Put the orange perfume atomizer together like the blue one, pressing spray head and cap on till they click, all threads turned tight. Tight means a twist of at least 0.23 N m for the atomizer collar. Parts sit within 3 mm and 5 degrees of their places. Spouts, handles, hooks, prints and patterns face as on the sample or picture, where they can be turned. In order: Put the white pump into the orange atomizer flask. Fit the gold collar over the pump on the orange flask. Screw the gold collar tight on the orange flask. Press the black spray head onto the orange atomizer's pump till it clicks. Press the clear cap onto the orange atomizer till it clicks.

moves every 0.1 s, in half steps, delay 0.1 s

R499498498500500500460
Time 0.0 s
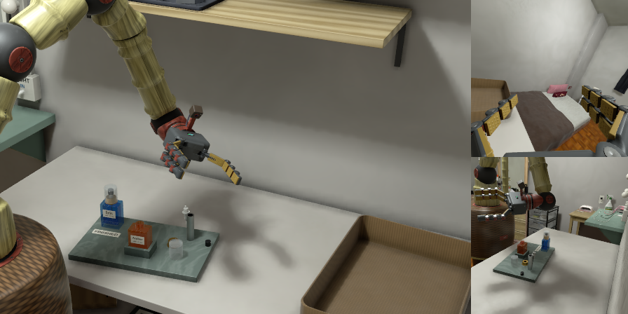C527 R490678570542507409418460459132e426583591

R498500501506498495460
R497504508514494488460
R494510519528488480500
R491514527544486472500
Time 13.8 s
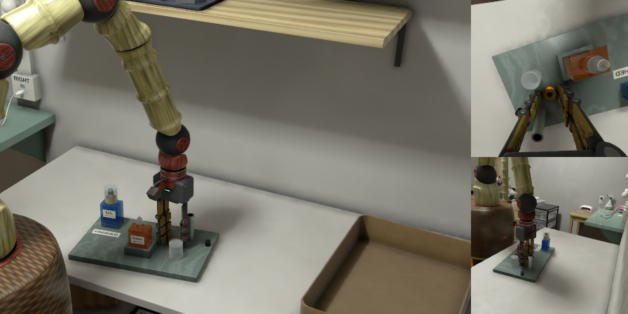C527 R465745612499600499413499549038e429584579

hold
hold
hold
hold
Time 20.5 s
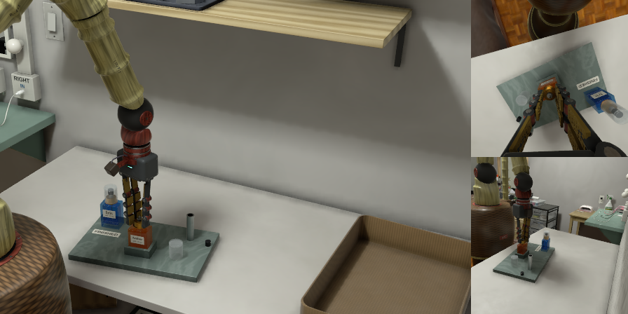C527 R445726604499600500427500568026e409566568

R498498496500618500500
R498498496500616500500
R499498498500616500500
R499498498501618502500
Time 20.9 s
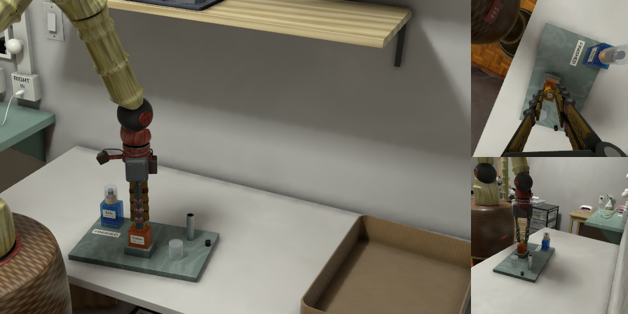C527 R445726604499600500501500600026e409566568

R499498498501618502500
R499498498501618502500
R499498498500618500500
R497498499500618500500
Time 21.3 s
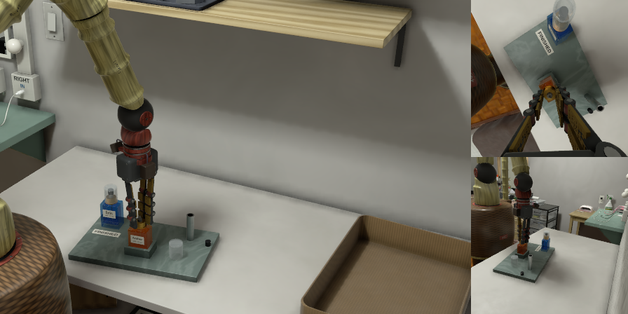C527 R445726604499600500575501566026e410566568

R497498499500618500500
R499498498500618500500
R499498498501618502500
R499498498500610500500
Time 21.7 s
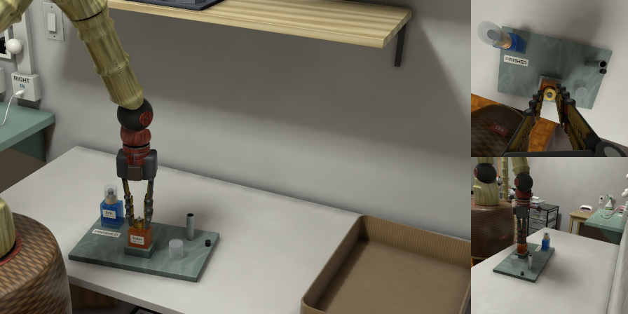C527 R444726604499600499599501488026e409566568

R499498498500570500500
R499498498502528499500
hold
hold
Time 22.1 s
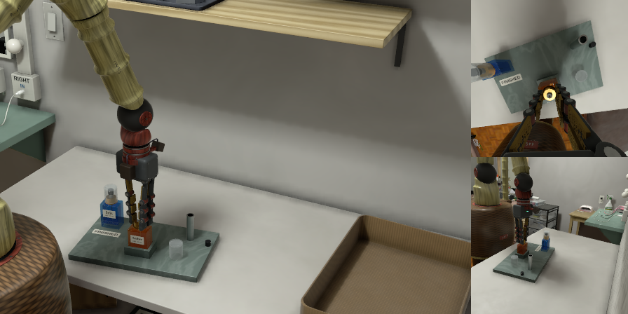C527 R444727604499600500586500449026e409566568

hold
hold
R499498498500500500500
R497498499
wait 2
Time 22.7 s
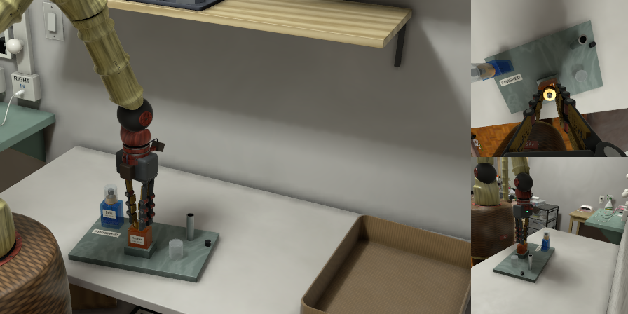C527 R444727604499600499586500449026e409566568

hold
R498496496500500500511
hold
R498496496501498502500
R499496498501494502500
R499496498500480500500
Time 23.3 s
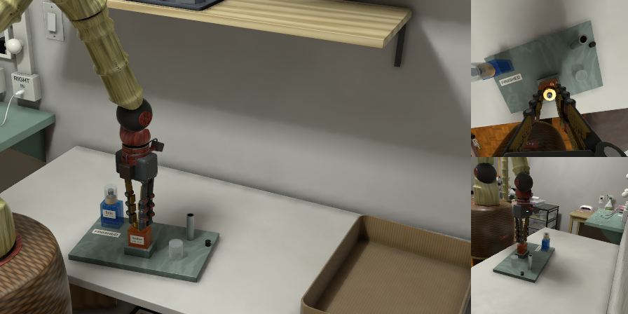C527 R444726604499600499586500449026e409566568

R499496498500462500500
R499498498500430500500
R501498497500404500500
R501498497502390499500
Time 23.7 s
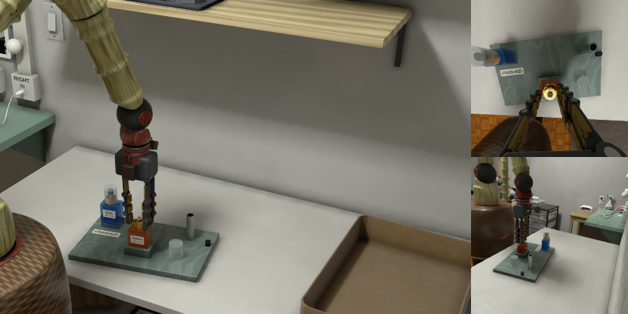C527 R444726604499600499597501475037e409566568

R501496497500386500500
R498496496500386500500
R499496498500386500500
R501498497500386500500
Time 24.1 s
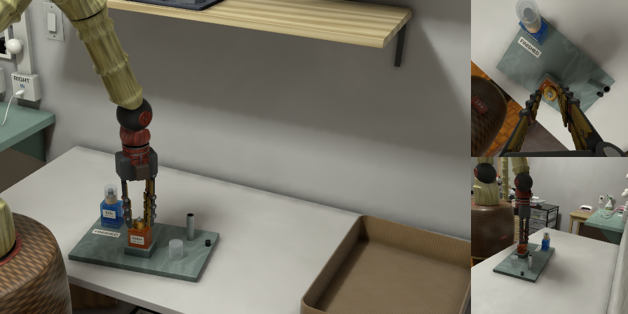C527 R444726604499600500585501552037e409566568

R501498497500386500500
R501498497500386500500
R499496498500386500500
R499496498500386500500
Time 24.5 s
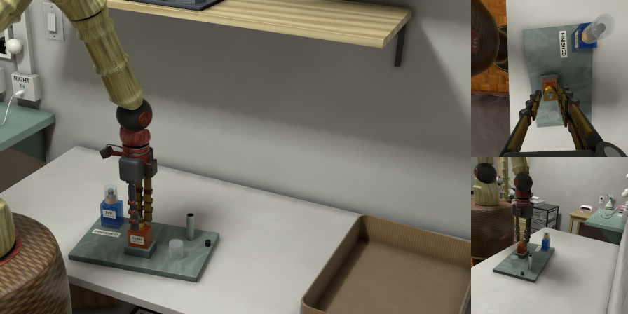C527 R444726604500600500521500598037e409566568

R499498498500386500500
R501498497500386500500
R502498499500386500500
R500496500500386500500
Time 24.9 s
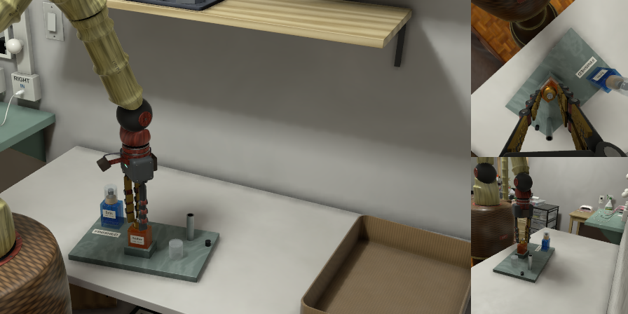C527 R444726604499600500443500582037e409566568

R499496498500386500500
R499496498500386500500
R499498498500388500500
R499498498500386500500
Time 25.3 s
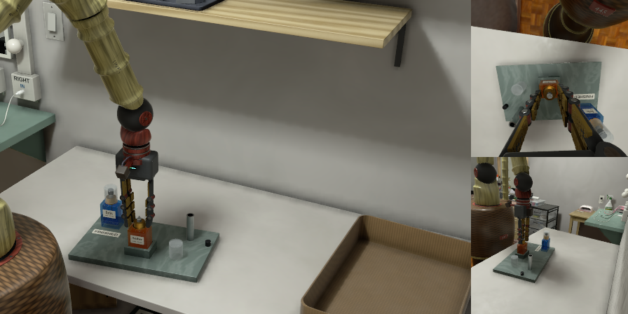C527 R444726604499600500401499516037e409566568

R499498498500386500500
R499496498500386500500
R499496498502386499500
R499498498502386499500
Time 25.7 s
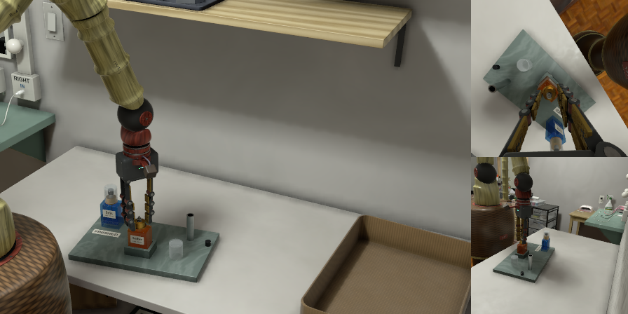C527 R444726604499600499421499439037e409566568

R499498498500386500500
R499498498500386500500
R499496498500386500489
R499498498500386500500
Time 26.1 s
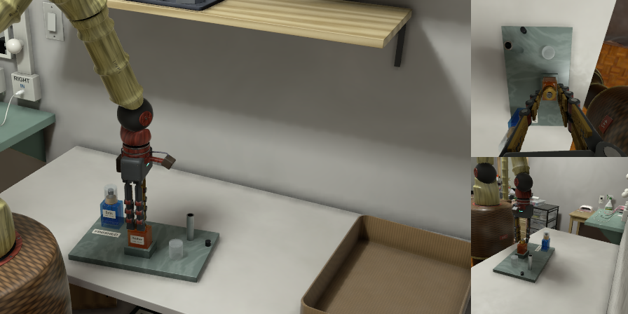C527 R444726604499600500490500401037e409566568

R499496498500394500500
R499498498502432499500
hold
R498498496500496500500
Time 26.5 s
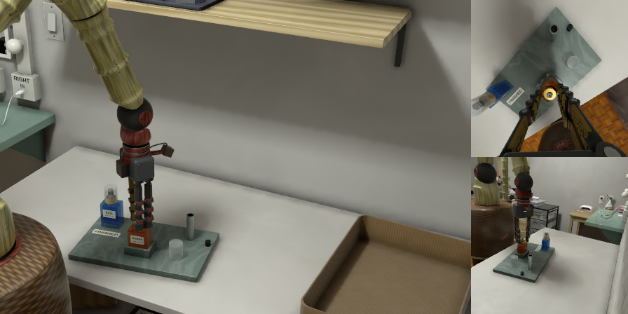C527 R444726604499600500556500417035e409566568

hold
hold
hold
R501496497500546500500
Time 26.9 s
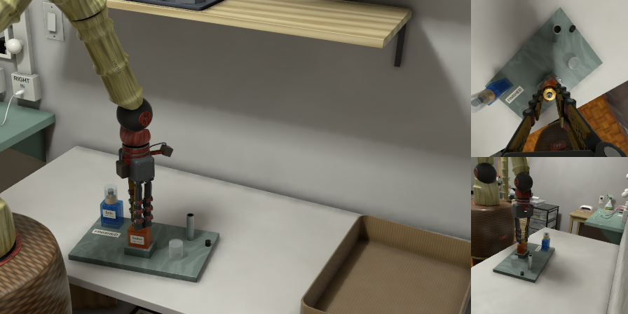C527 R444726604499600500557500418027e409566568

R501498497500590500500
R499498498500612500500
R499498498500614500500
R499498498500614500500
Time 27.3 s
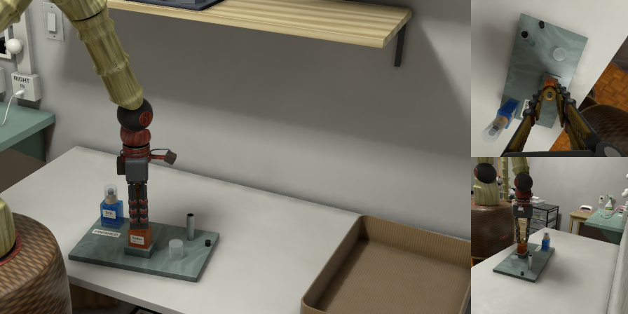C527 R444726604499600500500500400027e409566568

R499498498500614500500
R501498497500616500500
R501498497500616500500
R501498497500614500500
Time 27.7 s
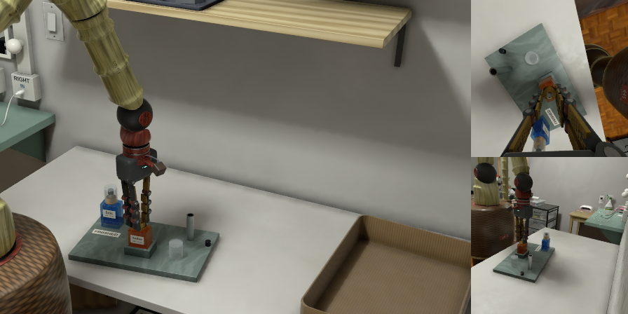C527 R444727604499600500427499432027e409566568

R498498496500614500500
R498498496500614500500
R498498496501614502500
R499498498501614502500
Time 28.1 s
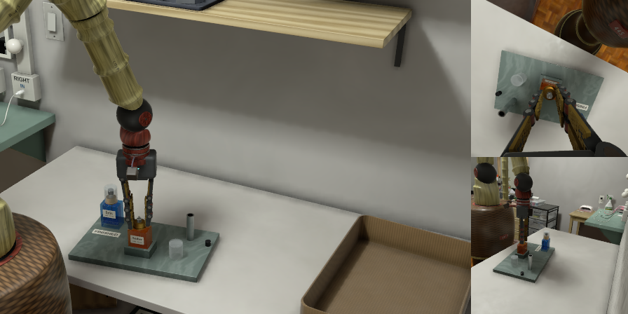C527 R444727604500600500400500506027e409566568

R499498498500616500500
R499498498500614500500
R498498496500614500500
R498498496500614500500
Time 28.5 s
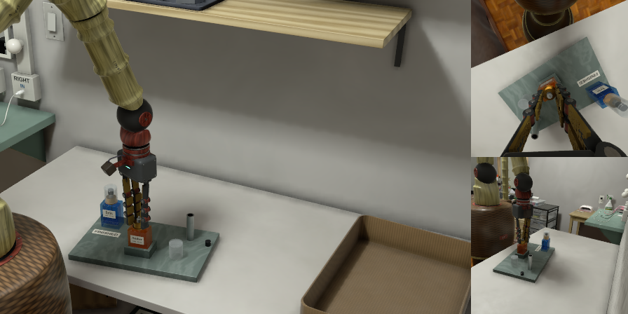C527 R444727604499600500435500576027e409566568

R498498496500616500500
R499498498501614502500
R499498498501614502500
R499498498500614500500
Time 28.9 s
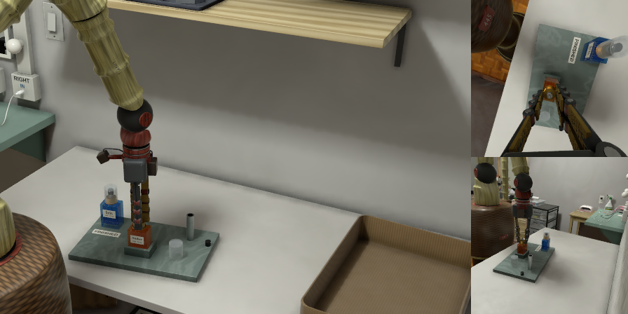C527 R444727604499600500511500599027e409566567

R499498498500614500500
R497498499500614500500
R499498498500616500500
R499498498500616500500
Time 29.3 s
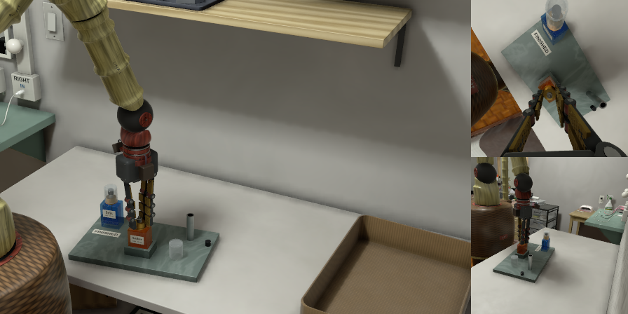C527 R444727604499600500580501560027e409566568

R499498498500614500500
R499498498500614500500
R499498498500608500490
R498498496500580500491
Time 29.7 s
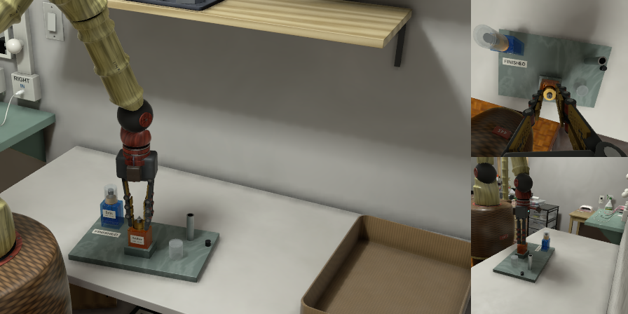C527 R444727604499600500599501483027e409566568

R496498497500546500500
R499498498500526500500
R499498498500520500500
R499496498500518500500
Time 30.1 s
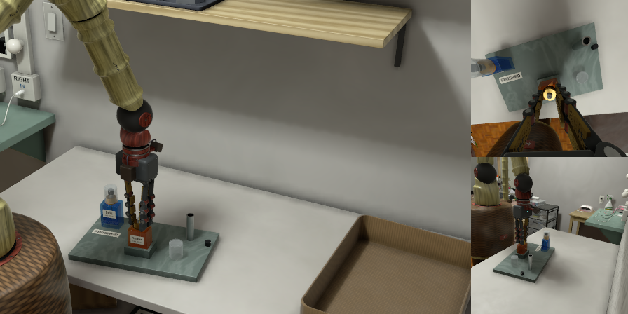C527 R444727604499600500588501452027e409566568

R499496498500516500500
hold
R498496496500506500490
hold
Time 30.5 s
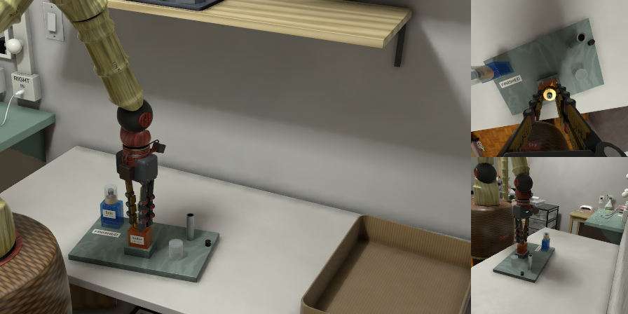C527 R444727604499600500584500445026e409566568

hold
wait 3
R499496498500500500511
hold
hold
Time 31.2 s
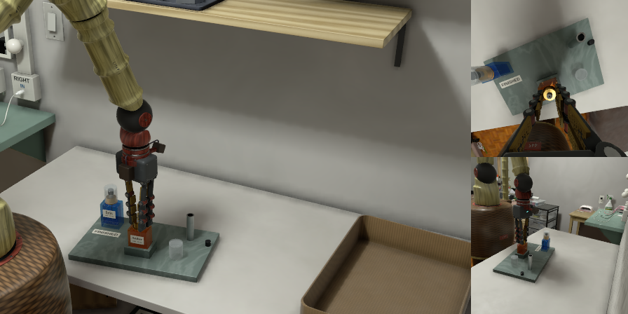C527 R444727604499600500584500445025e409566568

R499496498500496500500
R499496498500480500500
R499498498500460500487
R499498498500428500500
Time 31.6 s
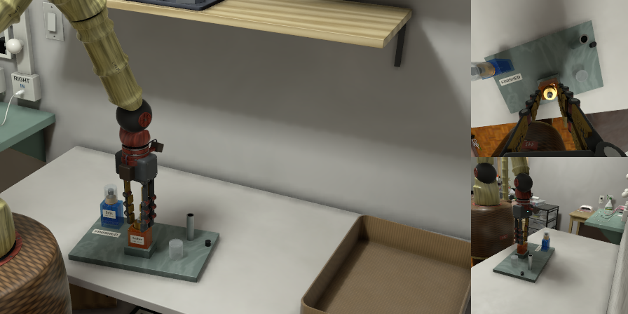C527 R444727604500600500588500453037e409566568

R501498497500410500500
R501496497500436500500
hold
R499496498500504500500
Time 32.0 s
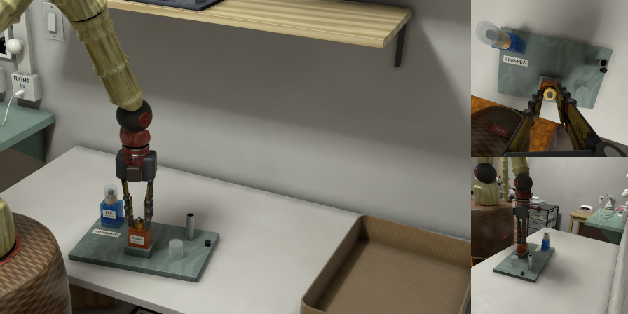C527 R444727604499600500600501499027e409566568

R499496498500514500500
R499496498500516500500
R499496498500514500500
R498496496500514500490
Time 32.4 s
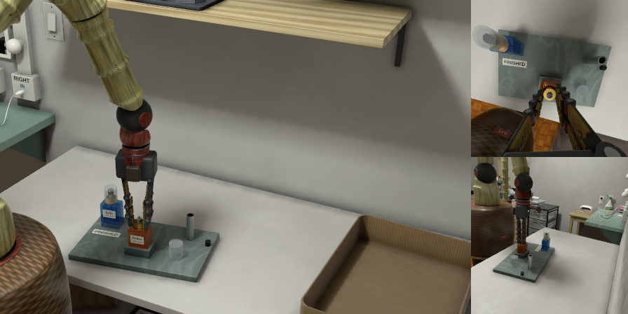C527 R444727604500600500600500491026e409566568

R498496496501512502500
hold
R498496496500506500500
hold
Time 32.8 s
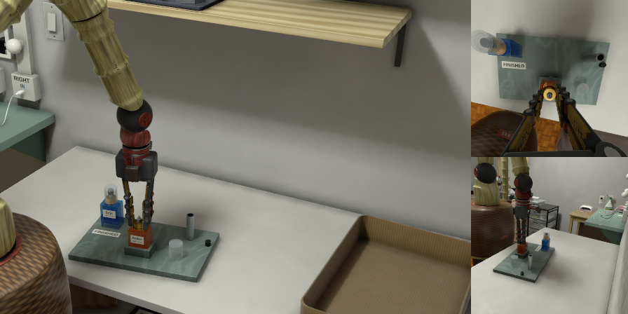C527 R444727604499600500599501486026e409566568

hold
hold
hold
R498496496500502500511
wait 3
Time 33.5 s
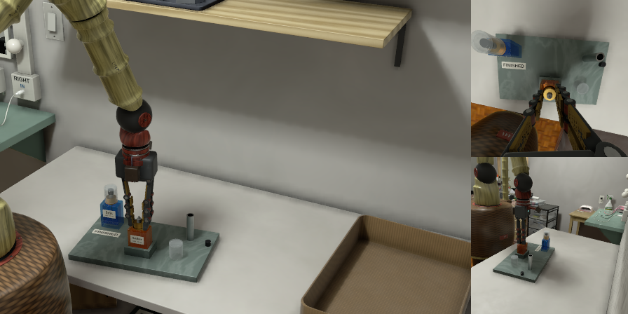C527 R444727604500600500599500485027e409566567

hold
hold
hold
hold
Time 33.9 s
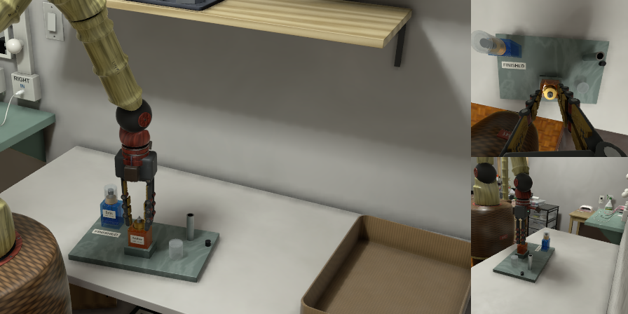C527 R444727604499600500599501485037e409566568

R501476497500500500486
R502454499500496500500
R512440501500472500500
R523446502500442500500
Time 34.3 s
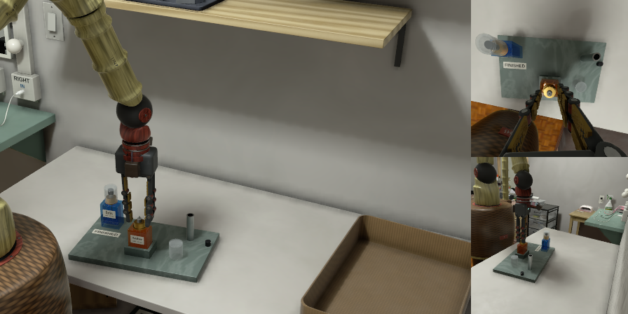C527 R444723604500600500599500486037e407564565

R541462506500414500500
R552478510498398501500
R554490509498390501500
R548496507500388500500
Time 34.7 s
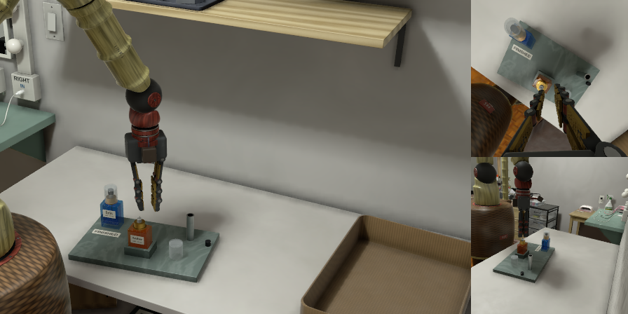C527 R452715606499600500592501539023e407561563

R543498506500386500500
R541498506500386500500
R541500506502386499500
R539504507502386499500
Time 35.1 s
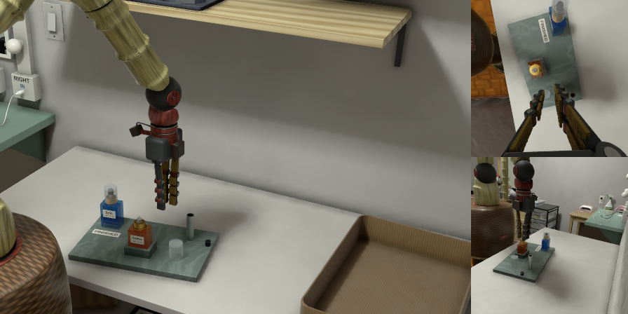C527 R461715608498600500536501593023e413564565

R538506506501386497500
R536510505499386498500
R534510506500386500500
R534512506500388500500
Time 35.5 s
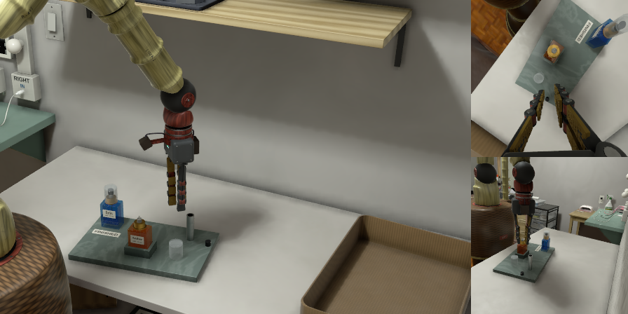C527 R469717609499600500457499590023e418567567

R534514506502388499500
R534516506501386497500
R531518505501386497500
R529522506502386499500
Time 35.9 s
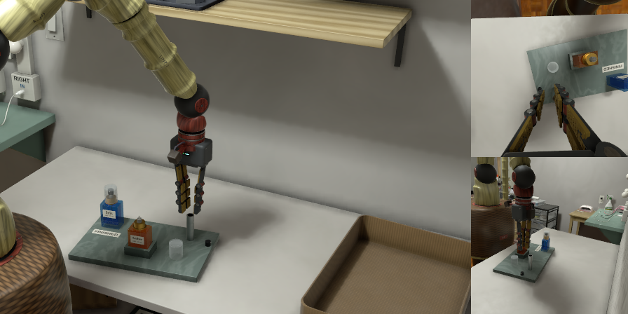C527 R477720611498600500405499531023e424571569

R528526506500388500500
R527532505500388500500
R524536504501386497500
R521542501502388499500
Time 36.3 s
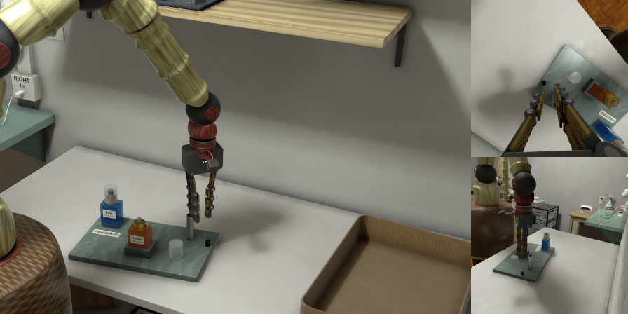C527 R483726612498600500412498453023e430577572

R514544502502398499500
R510546502502412499500
R504538500501436497500
R499528498501460497500
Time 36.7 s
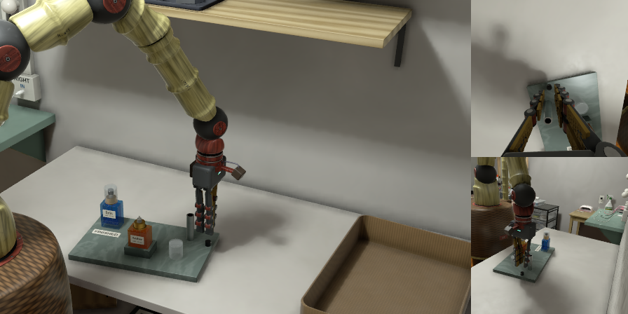C527 R487736613498600500465499406023e435584575

R497512499502482499500
hold
hold
hold
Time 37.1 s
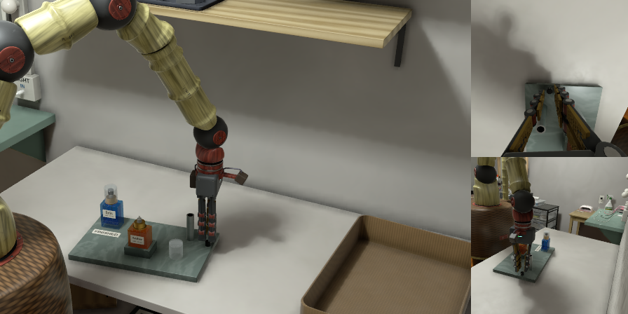C527 R487740613498600500483500402023e437586576

hold
hold
R498496501
hold
R497496499
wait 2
R497510499
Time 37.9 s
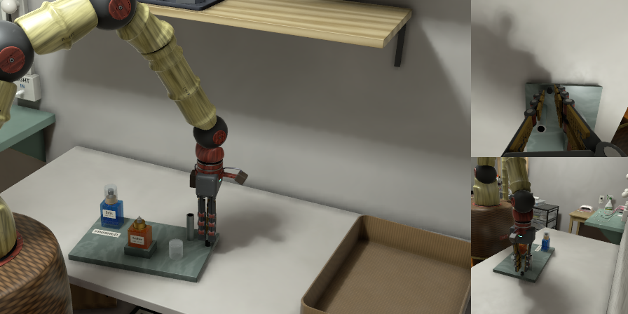C527 R487740613499600500482500402023e437586576

R496524500
R495530498
R497522499
Re512512514
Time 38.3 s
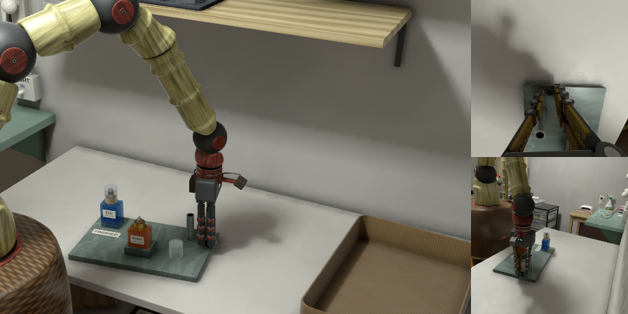C527 R487744613498600500482500402023e439589577

hold
R497496499
R497496499499500498485
hold
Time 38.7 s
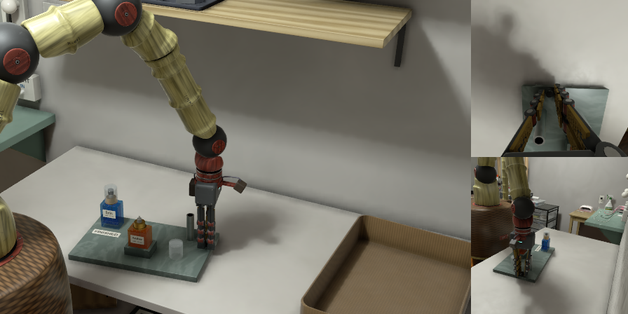C527 R487746613499600500482500402023e439590578

R500496500
hold
hold
hold
